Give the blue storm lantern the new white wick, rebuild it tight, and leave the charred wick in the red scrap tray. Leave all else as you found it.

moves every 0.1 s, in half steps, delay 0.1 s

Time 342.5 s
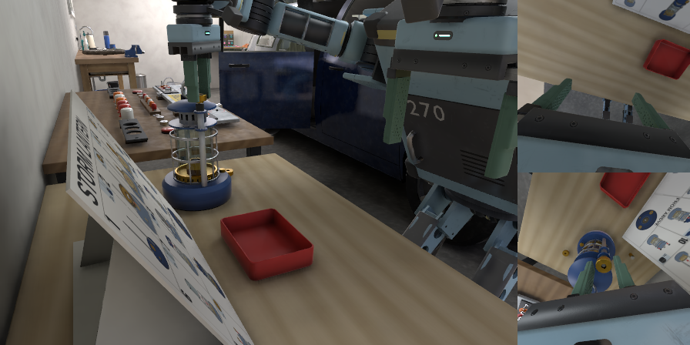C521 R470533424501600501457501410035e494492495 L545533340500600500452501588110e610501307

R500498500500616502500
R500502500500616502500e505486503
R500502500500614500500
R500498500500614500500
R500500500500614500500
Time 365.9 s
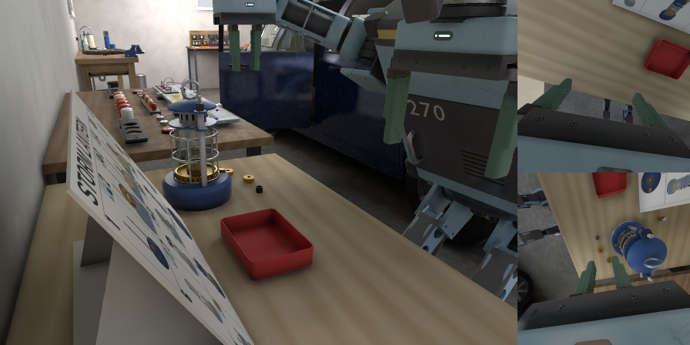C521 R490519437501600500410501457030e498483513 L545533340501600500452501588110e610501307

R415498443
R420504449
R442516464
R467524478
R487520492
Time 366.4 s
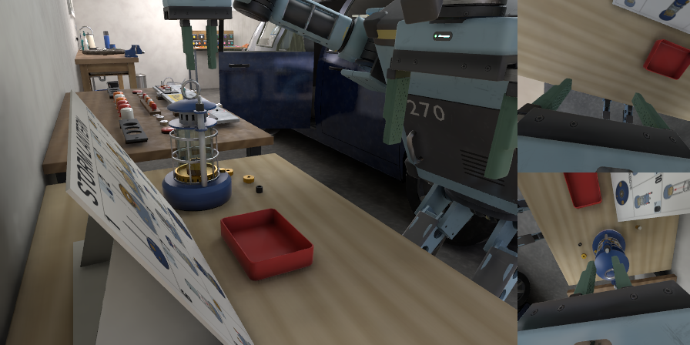C521 R471520425502600501410502457030e496483495 L545533339501600500452501588110e610501307

hold
hold
R500500500
R498502500
R498518500
R500538500
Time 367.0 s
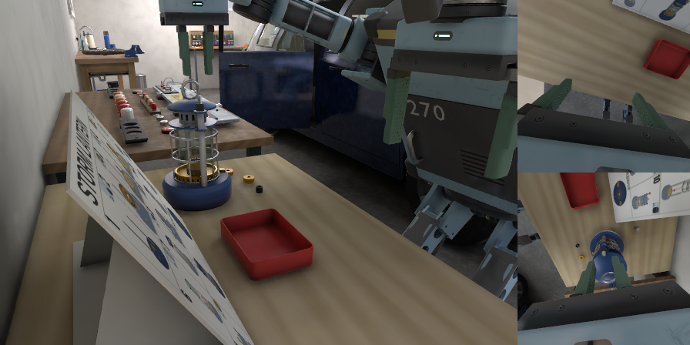C521 R470521424501600500410501457030e496484494 L545533339500600500452501588110e610501307

R500556500
R498566500
R498556500e493520505
R500536500e497510505
R502514500e498504502
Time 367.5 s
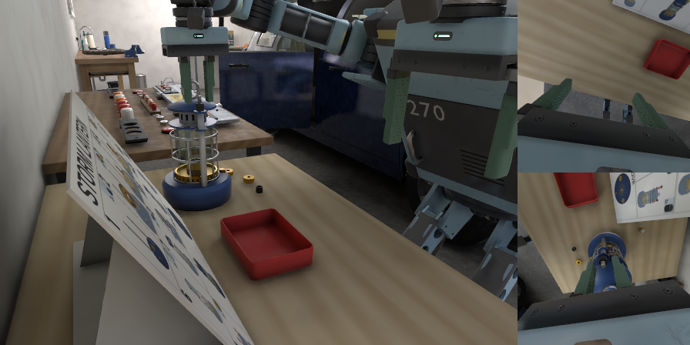C521 R470535424501600500410501457030e494490496 L545533340501600500452501588110e610501307

Re500500502
R500500502
R500500502500500500470
R500500500
hold
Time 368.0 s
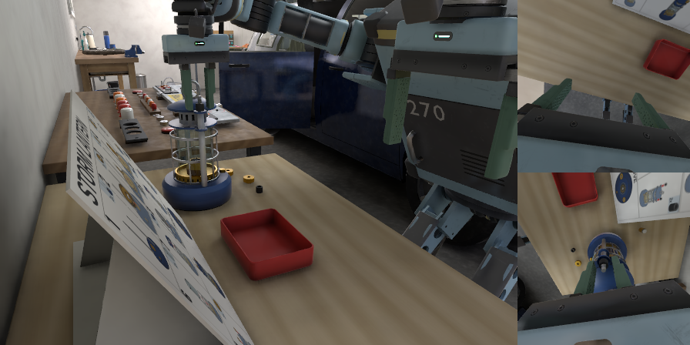C521 R470537424501600500410501457029e494490496 L545533339501600500452501588110e610501307

hold
hold
hold
R500488500
R500472500
R500452500
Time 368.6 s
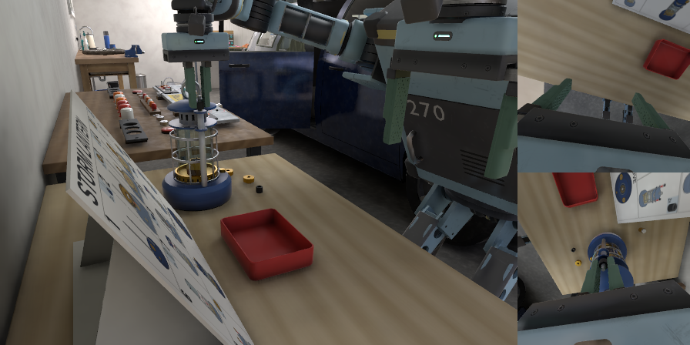C521 R470535424501600500410501457015e494490496 L545533339501600500452501588110e610501307

R504442499500502500500
R523448503500510500500
R547466506500518500500
R576484510500524500500
R595502513500528498500
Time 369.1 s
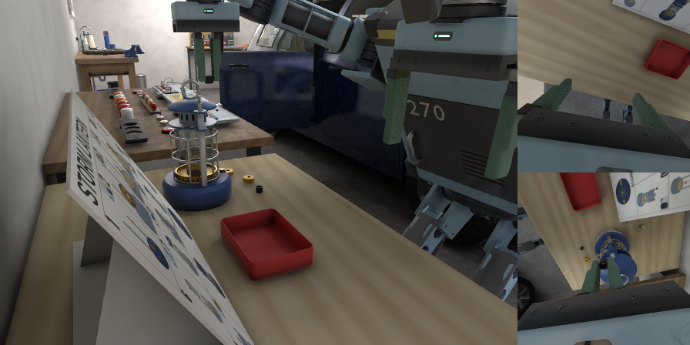C521 R477524425501600500406501466015e496485497 L545533339501600500452501588110e610501307

R597528513500532498500e505492534
R585554512500534498500
R553582507502534498500
R525602503502532498500
R506612501500530500500
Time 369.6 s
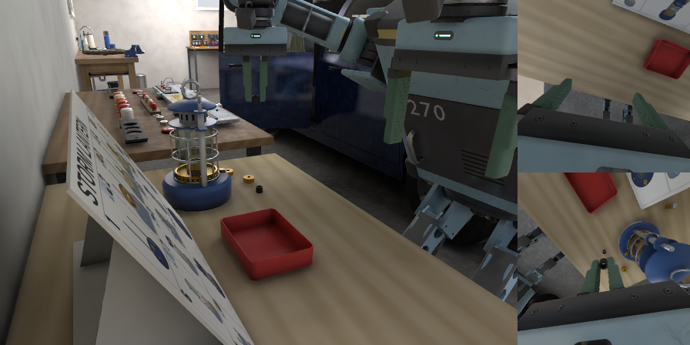C521 R497537428501600501400501495015e496485504 L545533340500600500452501588110e610501307

R500612500498530500500e488540502
R500612500500530500500
R500610500500528500500
R500610500500528500500
R500608500500526502500
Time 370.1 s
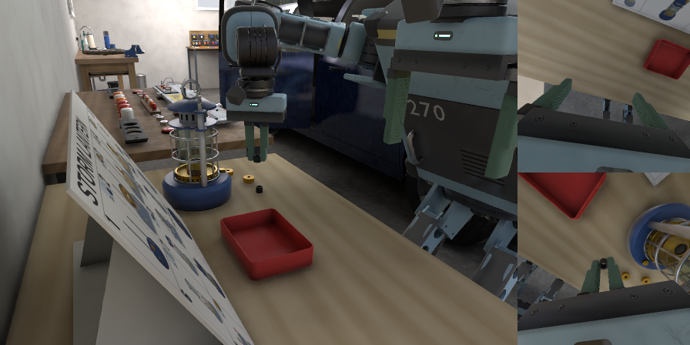C521 R498567428502600501403502522015e492497503 L545533339500600500452501588110e610501307

R500598500500520502500e494538485
R500580500498512500500
R498554500498506500500
R500534502
R500514500
